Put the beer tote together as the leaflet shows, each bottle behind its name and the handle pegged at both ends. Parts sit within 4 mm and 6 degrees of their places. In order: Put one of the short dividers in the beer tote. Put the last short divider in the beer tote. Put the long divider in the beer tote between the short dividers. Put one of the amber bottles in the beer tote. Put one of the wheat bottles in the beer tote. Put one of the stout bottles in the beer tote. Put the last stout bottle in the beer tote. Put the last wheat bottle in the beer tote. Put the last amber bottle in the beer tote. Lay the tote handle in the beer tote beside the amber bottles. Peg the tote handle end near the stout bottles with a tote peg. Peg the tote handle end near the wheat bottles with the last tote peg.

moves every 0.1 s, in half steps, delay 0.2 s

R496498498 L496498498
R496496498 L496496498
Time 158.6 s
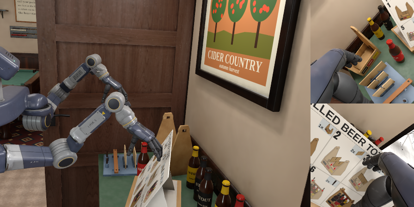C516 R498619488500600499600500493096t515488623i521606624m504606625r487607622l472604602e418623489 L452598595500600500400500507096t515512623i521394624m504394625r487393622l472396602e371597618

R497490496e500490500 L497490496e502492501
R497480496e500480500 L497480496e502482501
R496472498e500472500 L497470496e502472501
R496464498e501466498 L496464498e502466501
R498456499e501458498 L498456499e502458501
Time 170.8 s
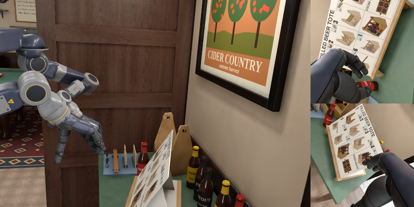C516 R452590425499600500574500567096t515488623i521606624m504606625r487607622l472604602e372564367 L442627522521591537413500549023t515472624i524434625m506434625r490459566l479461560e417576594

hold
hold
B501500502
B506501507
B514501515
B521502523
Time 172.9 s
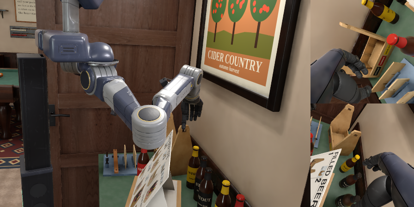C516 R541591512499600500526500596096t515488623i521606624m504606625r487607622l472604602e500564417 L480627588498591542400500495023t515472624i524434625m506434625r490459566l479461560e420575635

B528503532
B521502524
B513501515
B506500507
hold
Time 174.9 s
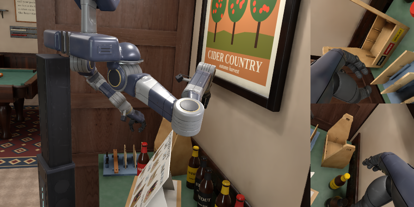C516 R553591538499600500513500599096t515488623i521606624m504606625r487607622l472604602e529564442 L483642603492590542402500482023t515472624i524434625m506434625r490459566l479461560e418581643

L499588484e509534476
L498566495
L498538499
hold
hold
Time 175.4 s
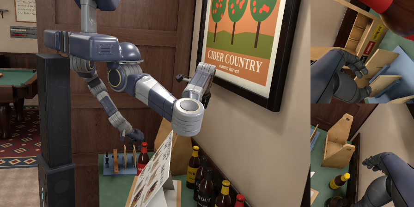C516 R553591538499600500513500599096t515488623i521606624m504606625r487607622l472604602e529564442 L484665599492590542402500482023t515472624i524434625m506434625r490459566l479461560e422590636

hold
L497516507
L495532515500502500500
L496536518
L496534518
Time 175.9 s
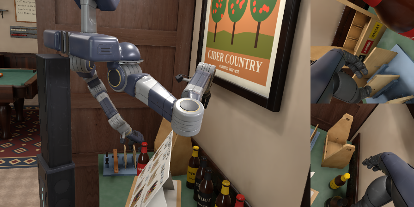C516 R553591538499600500513500599096t515488623i521606624m504606625r487607622l472604602e529564442 L484668601492590542401500483023t515472624i524434625m506434625r490459566l479461560e421591636

L495532515
L496528513
L497516507
hold
hold
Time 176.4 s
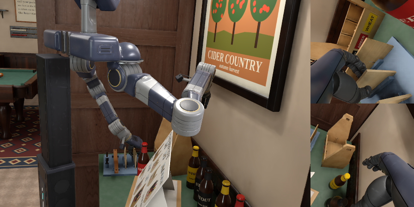C516 R553591538499600500513500599096t515488623i521606624m504606625r487607622l472604602e529564442 L483677605492590542401500483023t515472624i524434625m506434625r490459566l479461560e420592635

Lt500496500i500504500m500504500
Lt500495500m500505500
Lt500495500i500504500m500505500
Lt500496500i500505500m500505500
Lt500496500m500505500
Lt500496500i500505500m500505500
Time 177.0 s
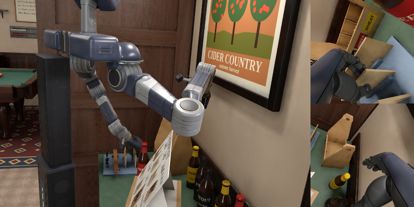C516 R553591538499600500513500599096t515488623i521606624m504606625r487607622l472604602e529564442 L483677605493590542401500483013t515467624i524439625m506439625r490459566l479461560e420592635

Lt500496500i500505500m500505500
Lt500496500i500505500m500505500
Lt500495500i500505500m500505500
Lt500492497i499504498m500504497l500500499
Lt503475489i497511495m499511493r500500497l500500498
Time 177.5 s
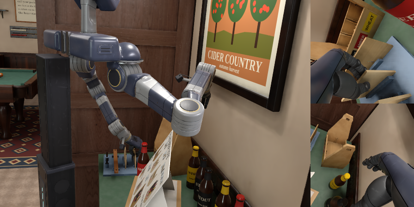C516 R553591538499600500513500599096t515488623i521606624m504606625r487607622l472604602e529564442 L483677605493590542401500483003t515463625i524445626m506446626r490459566l479461560e420592635

L497500501t505461477i495518490m498518488l501500497
Lt506459474i495520489m498520487r500500497
Lt506459475i495521489m498521487r500500497l501499497
hold
Lr500500497l500500498
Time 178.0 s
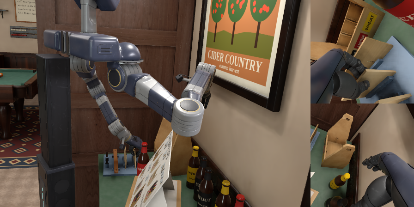C516 R553591538499600500513500599096t515488623i521606624m504606625r487607622l472604602e529564442 L483677605493590542401500483000t516460624i525447625m506447625r490460563l479461557e420592635

Li496521489r499500497l500500498
L497494501
L497474501r500499497l500499498
L498450499
L493436497500510500500e500462529
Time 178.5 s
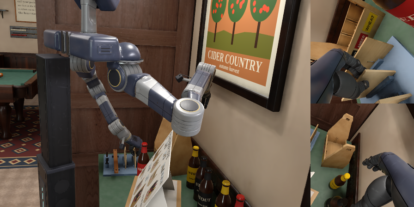C516 R553591538499600500513500599096t515488623i521606624m504606625r487607622l472604602e529564442 L483676605493591542401500484000t515460624i523447625m506447625r490460559l479460554e420592635

L491432496500520500500r499499499l500499498e502446537
L492434494500528500500e500438538
L493440492500532500500e499434535
L498448495500534500500r500499499e502430532
L506456496500536500500e507430528
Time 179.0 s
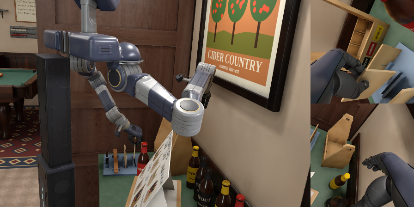C516 R553591538499600500513500599096t515488623i521606624m504606625r487607622l472604602e529564442 L482659604500591542400500500000t515460624i523447625m506447625r490458557l478458551e419580643

L517464497500538500500e514432522
L528472498500536500500e521436517
L538482500498536499500e526440510
L544488501498536499500e529448505
L547496503500536500500e535454501
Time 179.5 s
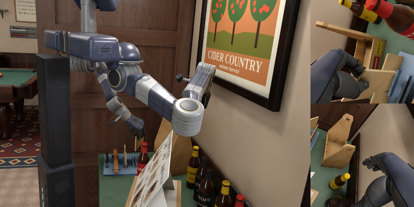C516 R553590538499600500513500599096t515488623i521606624m504606625r487607622l472604602e529564442 L487649603514591540406500534000t515460624i523447625m506447625r490457556l478458551e422562650

L550500502501536498500e537464498
L547502500499536497500e533470496
L543504498498536499500e529480494
L539506497500536500500e528488493
L538508496500536500500e529496492
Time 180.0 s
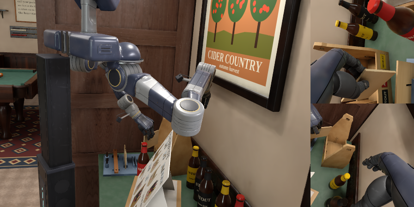C516 R553591538499600500513500599096t515488623i521606624m504606625r487607622l472604602e529564442 L501649603527591532423500564000t515460624i523447625m506447625r490457556l478458551e432550650

L538508496500536500500
L539508497498536499500
L544510497499536497500
L543512498500534500500
L538514500500526500500
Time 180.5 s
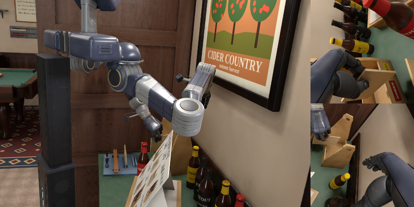C516 R553591538499600500513500599096t515488623i521606624m504606625r487607622l472604602e529564442 L514651602537591521450500586000t515460624i523447625m506447625r490457556l478458551e439549648

L532516502500518500500
L517510502
hold
hold
hold
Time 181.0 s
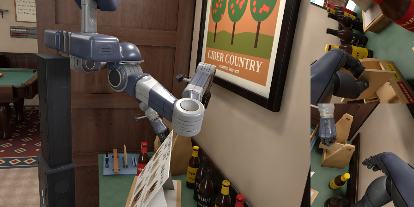C516 R553591538499600500513500599096t515488623i521606624m504606625r487607622l472604602e529564442 L522655602539591514466500594000t515460624i523447625m506447625r490457556l478458551e446554645

hold
L519502507501502494500
L538504514500504491500
L543506516500504491500
L539508516500502491500
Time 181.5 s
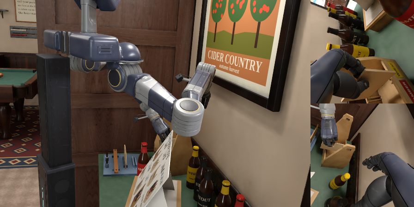C516 R553591538499600500513500599096t515488623i521606624m504606625r487607622l472604602e529564442 L525655603542590514467501594000t515460624i523447625m506447625r490457556l478458551e446555644

L526516510502502492500
L511524505
L502522501
L498516499
L495510497
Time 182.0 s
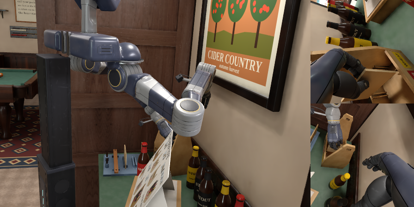C516 R553591538499600500513500599096t515488623i521606624m504606625r487607622l472604602e529564442 L533660606547587514469502595000t515460624i523447625m506447625r490457556l478458551e447564642

L492508498
L496508500499500502500
L502512501497500505500
L505514503496500509500
L505514503496500509500
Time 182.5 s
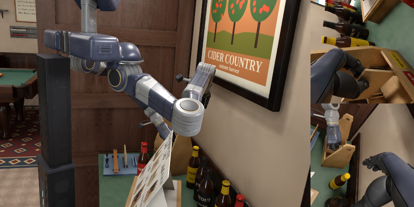C516 R553591538499600500513500599096t515488623i521606624m504606625r487607622l472604602e529564442 L533663606546588513469502595000t515460624i523447625m506447625r490457556l478458551e447567641

hold
hold
L497498501
hold
L497502501
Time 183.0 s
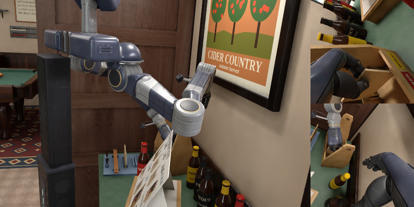C516 R553591538499600500513500599096t515488623i521606624m504606625r487607622l472604602e529564442 L534665606542590511469503595000t515460624i523447625m506447625r490457556l478458551e451568638

L498516499
L498532499
L496540498
L496540500
L498536499
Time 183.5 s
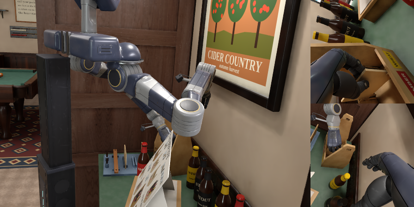C516 R553591538499600500513500599096t515488623i521606624m504606625r487607622l472604602e529564442 L534670606542590511469503595000t515460624i523447625m506447625r490457556l478458551e451572637

L497530501
L497516501
hold
hold
hold
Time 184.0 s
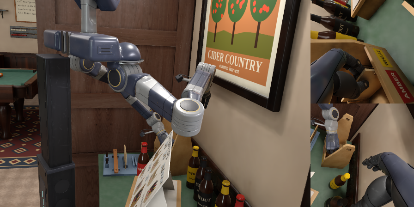C516 R553590538499600500513500599096t515488623i521606624m504606625r487607622l472604602e529564442 L534678606542590511469503595000t515460624i523447625m506447625r490457556l478458551e451579632

Lt505469484i496516493m499516491
Lt502489496i499506498m500506497
L497502501t500501500i501499500m500499500
Lt500502500i504498500m500498500
Lt500503500i501497500m500497500
Lt500503500i501496500m500496500
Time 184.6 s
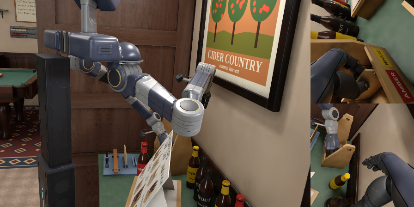C516 R553591538499600500513500599096t515488623i521606624m504606625r487607622l472604602e529564442 L534678606542590511469503595002t515462624i523445625m506445625r490457556l478458551e451579632

Lt500505500i500494500m500494500r500500503l500502504
Li500496500r500501504l500501503
Lr500502507l501502506
Lr500501504
Lr500499504l500500503
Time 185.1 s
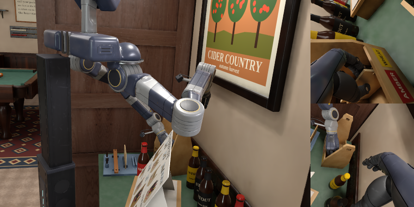C516 R553591538499600500513500599096t515488623i521606624m504606625r487607622l472604602e529564442 L534678606542590511469503595014t514468624i523439625m506439625r490458559l478460554e451580632

Lr500500502l500500502
Lr500500502l500500502
hold
Lr500501501
L498494499t501504500i500495500m500496500r500501501
L498472499
L497448501r500500501
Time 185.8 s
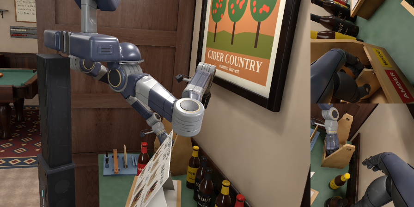C516 R553591538499600500513500599096t515488623i521606624m504606625r487607622l472604602e529564442 L534678606542590511469503595014t514468624i523439625m506438625r490459565l478461559e451579632

L497440501
L493444501498502499500
L478458500498510499500
L459474502499520497500
L443484504498528495500
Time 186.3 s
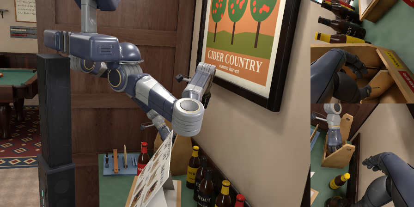C516 R553591538499600500513500599096t515488623i521606624m504606625r487607622l472604602e529564442 L534666606542590511469503595023t515472624i523434625m506434625r490460566l478461559e450570638

L435490506496534494500
L433494510496538494500
L436498513498538495500
L441500516497536496500
L444502520497536496500
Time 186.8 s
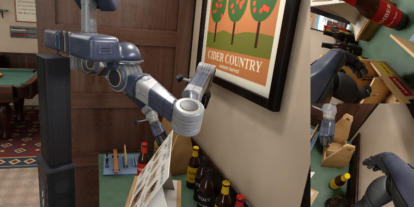C516 R553591538499600500513500599096t515488623i521606624m504606625r487607622l472604602e529564442 L520662607548588497496506600023t515472624i523434625m506434625r490460566l478461559e440567644

L449502522497538496500
L453502524498538495500
L453502524498536495500
L453502524497536496500
L453500524497538496500
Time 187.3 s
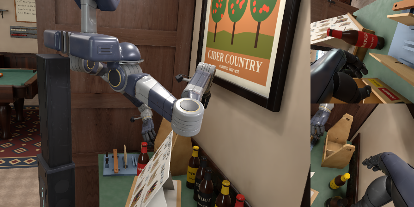C516 R553591538499600500513500599096t515488623i521606624m504606625r487607622l472604602e529564442 L505662612547585478531507595023t515472624i523434625m506434625r490460566l478461559e436568645

L452500521498538495500e504510495
L450498520496536494500e497514496
L450498520498536495500e497508496
L450500520498536495500e508502497
L450500520498536495500e510500498
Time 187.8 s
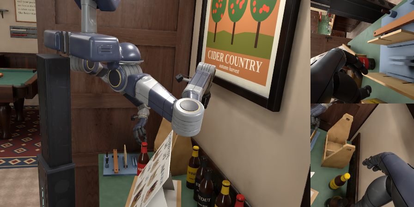C516 R553591538499600500513500599096t515488623i521606624m504606625r487607622l472604602e529564442 L492662618541582460562507578023t515472624i523434625m506434625r490460566l478461559e435570644

L450502520498538495500e503508495
L452504521498538495500e503512495
L453506519497536496500
L455508520497536496500
L456510519498536495500
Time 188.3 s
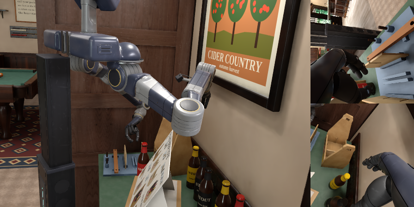C516 R553591538499600500513500599096t515488623i521606624m504606625r487607622l472604602e529564442 L478663624528579446586504551023t515472624i523434625m506434625r490460566l478461559e435571644

L459514516498536495500
L467516509500528496500
L479516503499520497500
L487510498
L496504498
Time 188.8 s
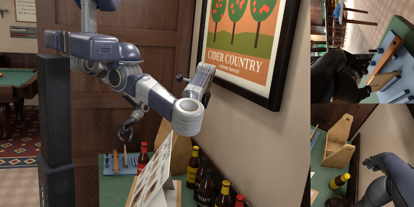C516 R553591538499600500513500599096t515488623i521606624m504606625r487607622l472604602e529564442 L467666628513577437598501521023t515472624i523434625m506434625r490460566l478461559e437572643

L498500499
hold
L499500497
L499512488
L501526476501500498500
L500530471
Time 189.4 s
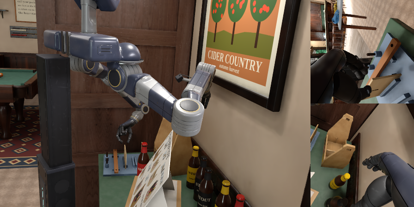C516 R553591538499600500513500599096t515488623i521606624m504606625r487607622l472604602e529564442 L465668628510576436599501517023t515472624i523434625m506434625r490460566l478461559e438573642

L501528474
L502528477
L501524479
L499514488
hold
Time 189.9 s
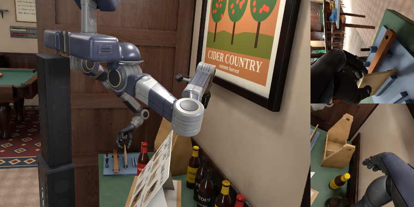C516 R553591538499600500513500599096t515488623i521606624m504606625r487607622l472604602e529564442 L466675621511577437599500517023t515472624i523434625m506434625r490460566l478461559e440578639

hold
Lt500497500i500503500m500504500
Li500504500m500505500
Lt500496500i500504500m500505500
Li500504500m500505500
Lt499497500i500504500m500505500
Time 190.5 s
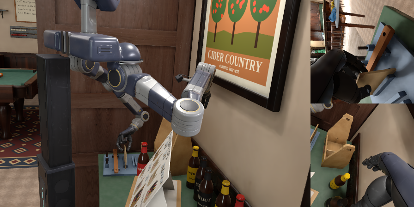C516 R553591538499600500513500599096t515488623i521606624m504606625r487607622l472604602e529564442 L466677620511577437599500517020t515471624i523435625m506436625r490460566l478461559e441580638

Li500504500m500505500
Lt500497500i500505500m500505500
Lt500497501i500505500m500505500
Lt500497501i500505500m500505500
Lt500496500i500505500
